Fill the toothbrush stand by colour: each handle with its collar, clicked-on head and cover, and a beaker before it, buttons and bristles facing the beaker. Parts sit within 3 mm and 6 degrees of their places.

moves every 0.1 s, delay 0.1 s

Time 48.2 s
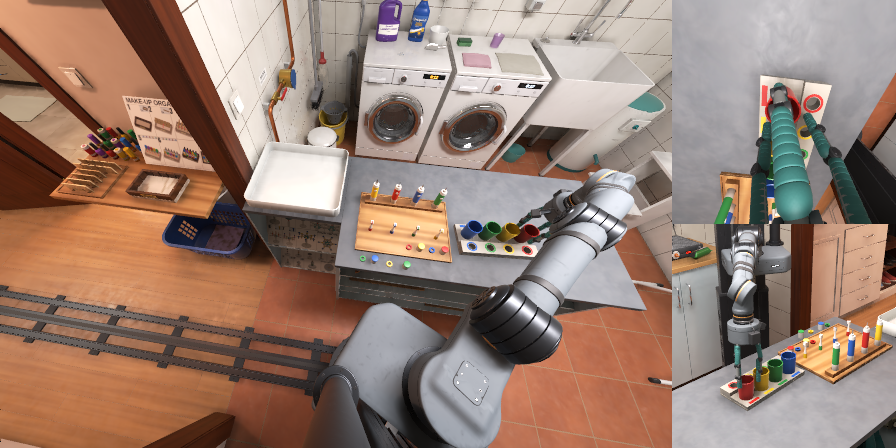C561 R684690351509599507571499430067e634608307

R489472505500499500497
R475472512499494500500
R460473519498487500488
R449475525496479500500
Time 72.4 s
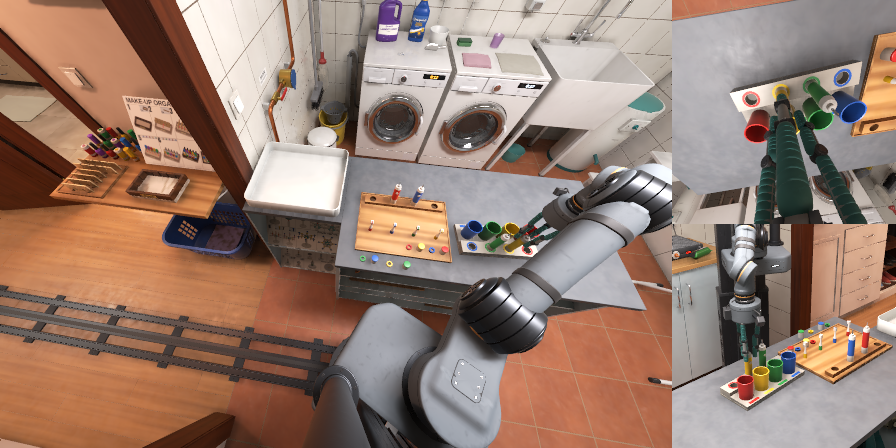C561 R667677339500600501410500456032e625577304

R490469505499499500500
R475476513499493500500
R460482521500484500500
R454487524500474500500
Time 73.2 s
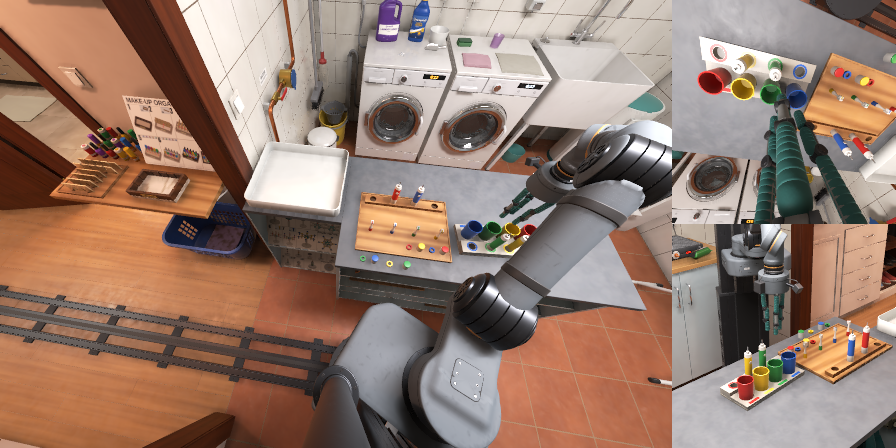C561 R643661351501600500444500417032e608565308

R462499520500459501503
R462499520500459500500
R462499520500459500500
R462500520500459501500
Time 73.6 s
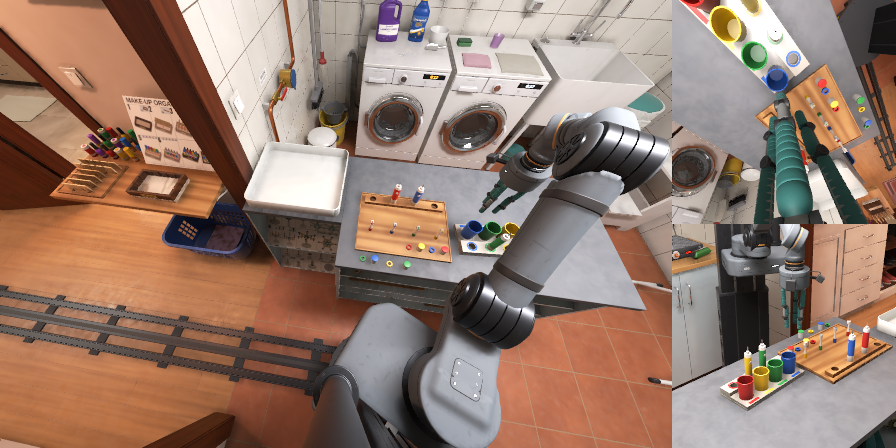C561 R624660360501600500510500401035e596562313

R463501520500460501500
R463501520500460500500
R462501520500459500500
R462502521500459501500
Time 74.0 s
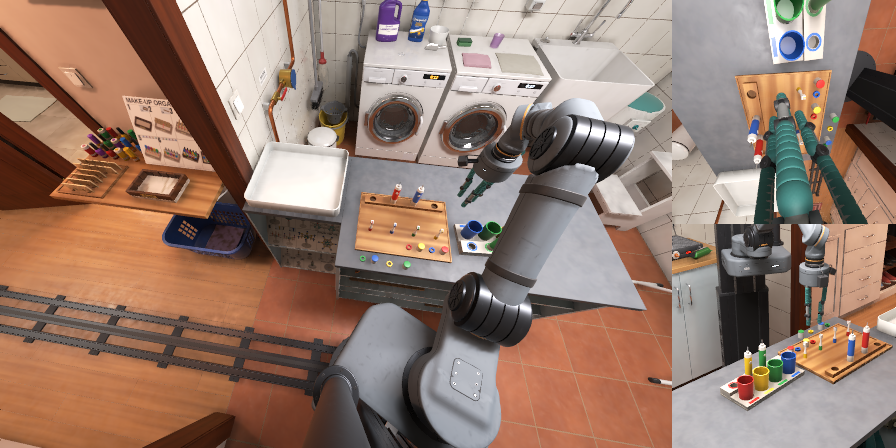C561 R608660369501600500566499425035e588563318

R463502521500459501500
R463503521500459500500
R462503522501459500500
R461504522500459501500
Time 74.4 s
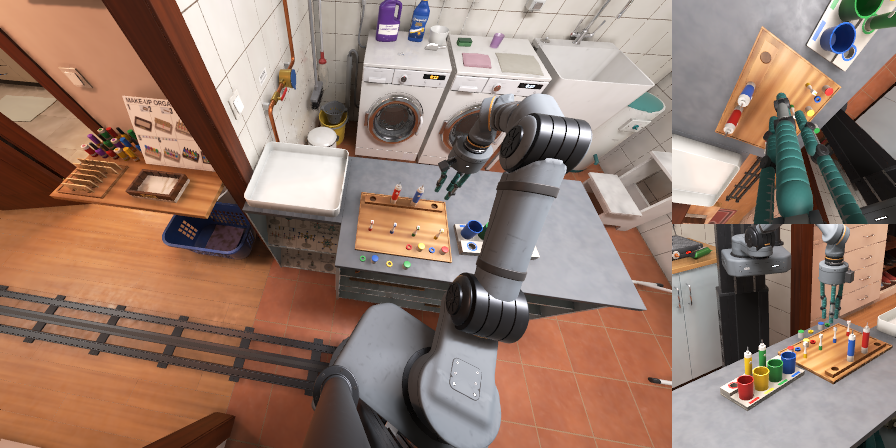C561 R594661376500600500595499469035e581566323

R460504524500460501500
R458506526500467500500
R458507526501476500500
R464506523501486500500
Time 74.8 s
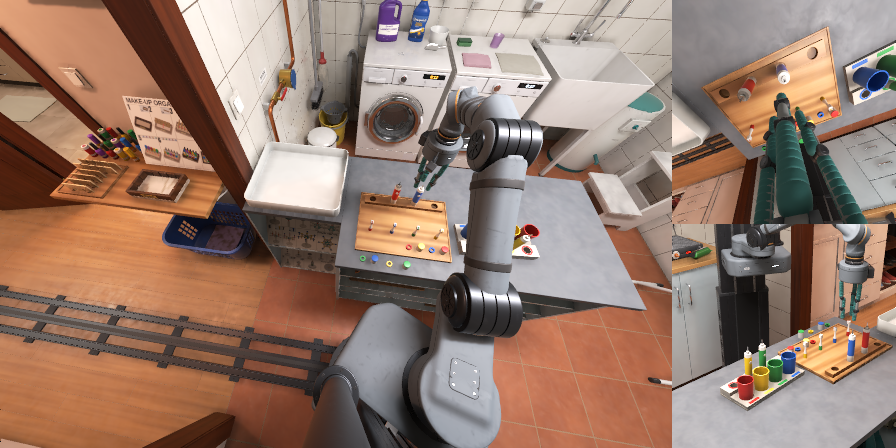C561 R576663387500600499597500525035e572573330

R473505519501494500500
R482505514
R488504510
hold
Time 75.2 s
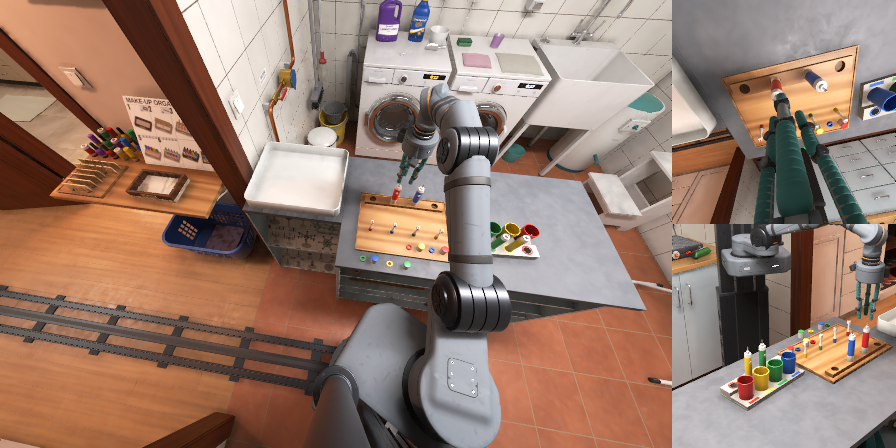C561 R563666394500600500592500538035e563581336

R498500502
hold
hold
hold
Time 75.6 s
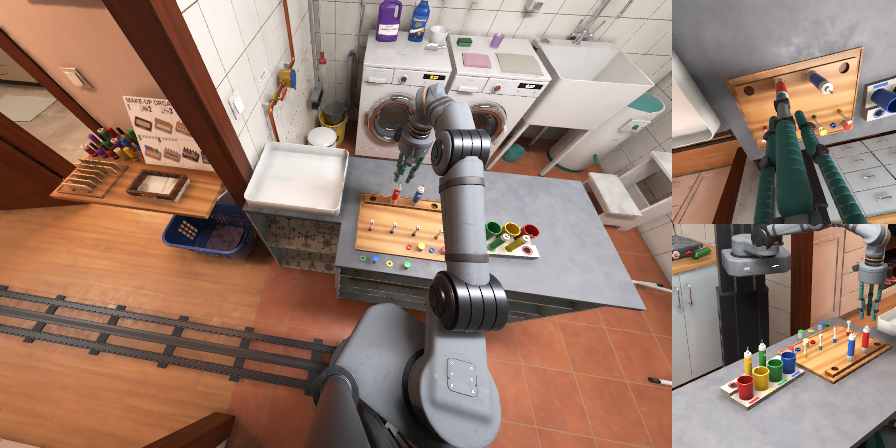C561 R562666396500600500593500538035e562583337

hold
hold
R501510500
R501521501
R500529501
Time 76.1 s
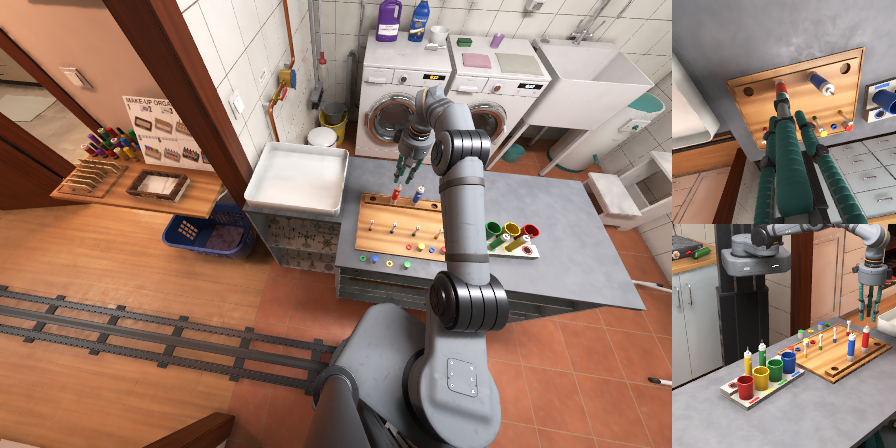C561 R562669396500600500593500538035e562583337

R500531501
R500531500
R500528501
R500522501
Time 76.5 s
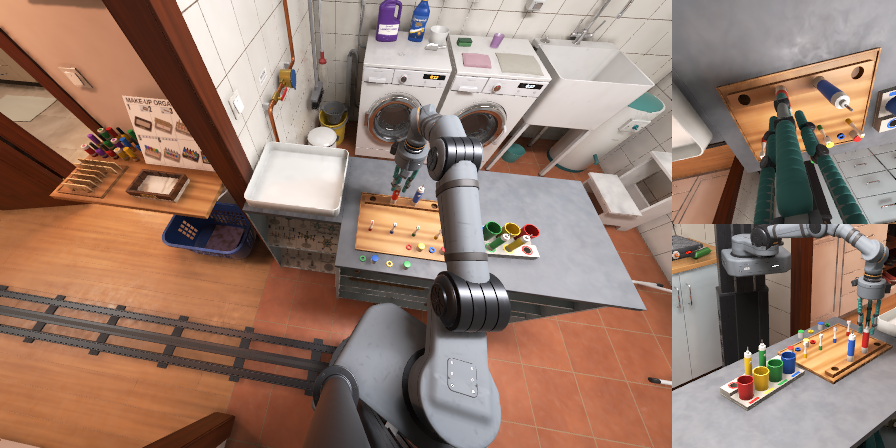C561 R562682396500600500593500538035e563589339

R500515500
R500508500
hold
hold
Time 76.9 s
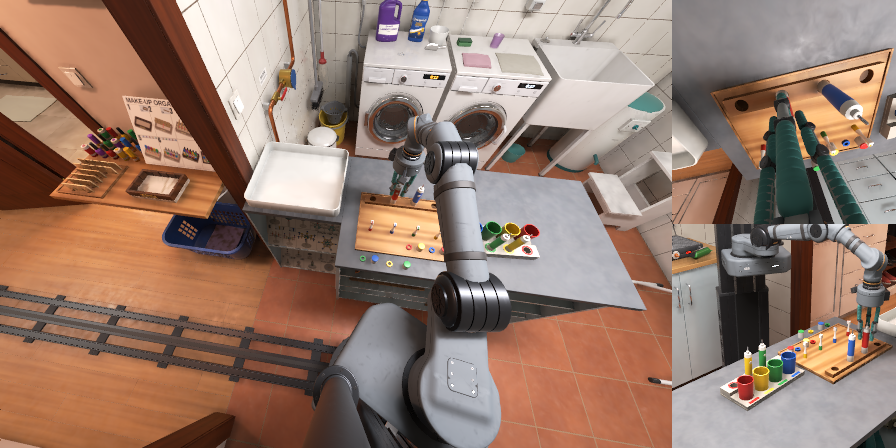C561 R562688396500600500593500538035e563593340

R500499500500500500484
hold
R500500500
hold
hold
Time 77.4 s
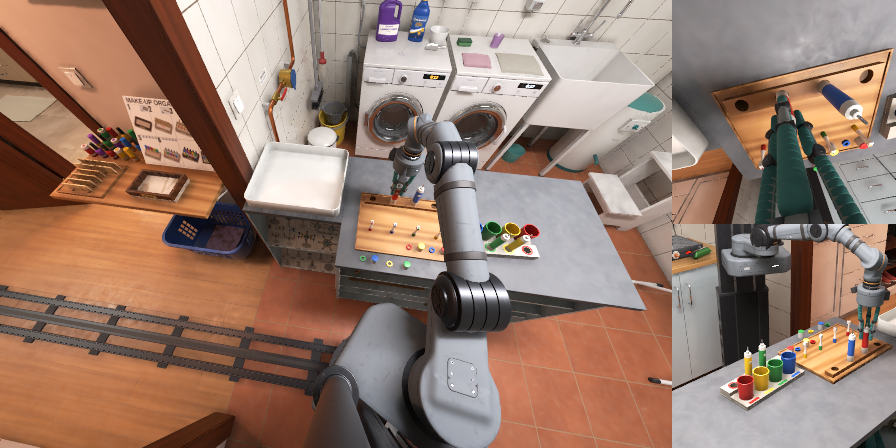C561 R562688396500600500593500538026e563593340

hold
hold
hold
R500489500
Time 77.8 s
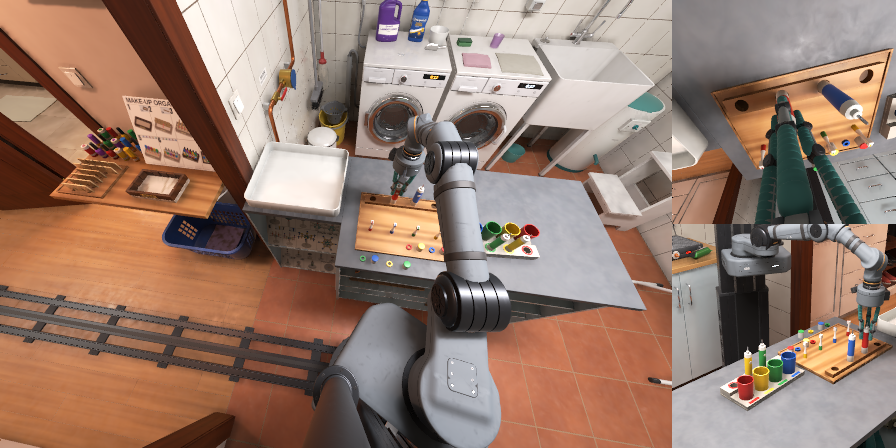C561 R562688396500600500593500538025e563593340

R501477498
R506468489
R513465478500503500500
R524463467499510501500
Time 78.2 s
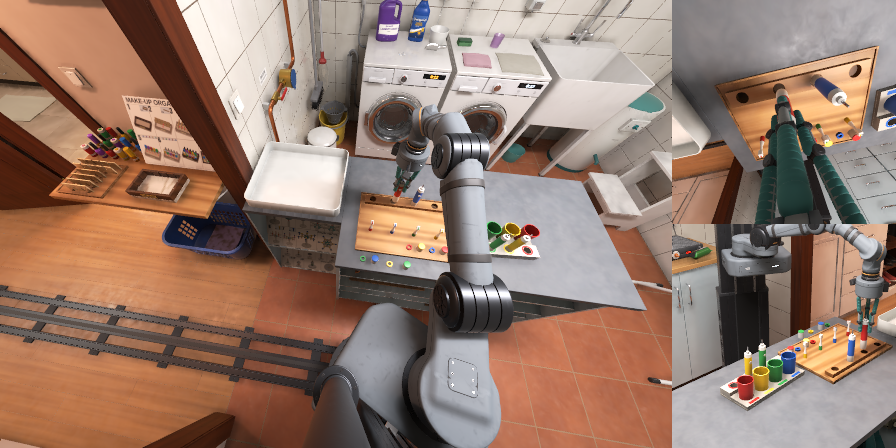C561 R565676392501600501593499537025e565581335

R532463459499518501500
R538466456499528500500
R540470456498536500500
R542475458498541501500
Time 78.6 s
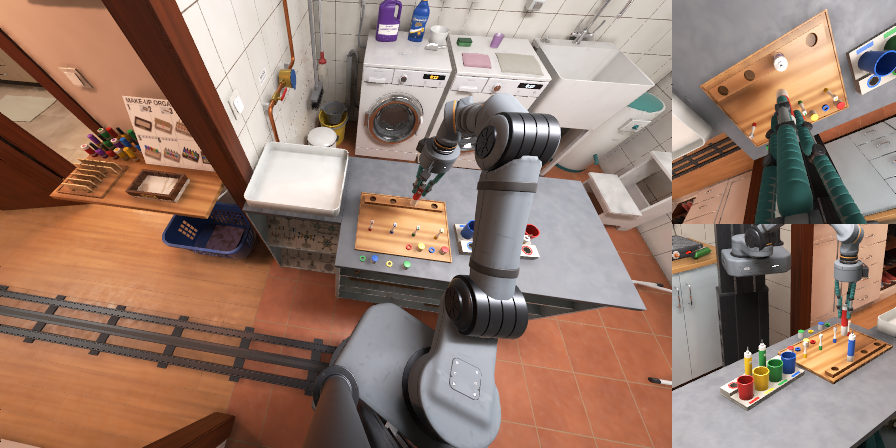C561 R580661375500600501600500499025e575562320

R543479460499543501500
R545483461499543500500
R547485462498544500500
R549488463499544500500
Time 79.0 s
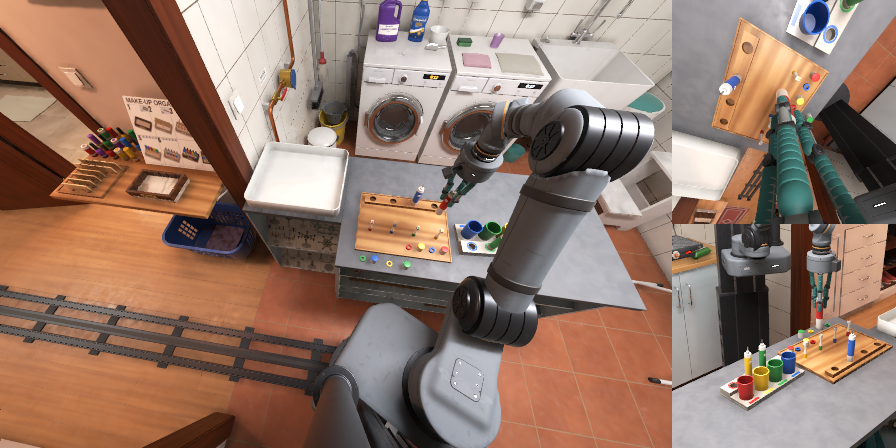C561 R596654360500600501585501447025e582554309

R550490464499544500500
R552493465499543500500
R552496467499543500500
R553499470500543500500
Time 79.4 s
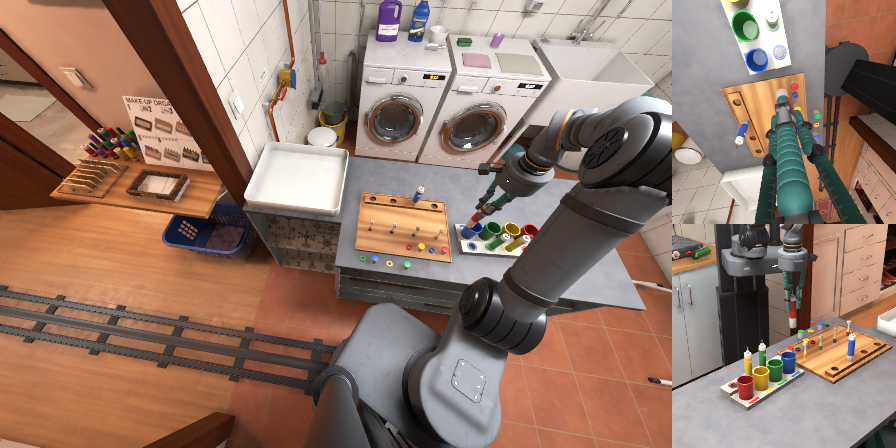C561 R618650345500600500534501406025e592550299

R554502472500542499500
R555505474500542499500
R556508477500543499500
R557512481500543499500
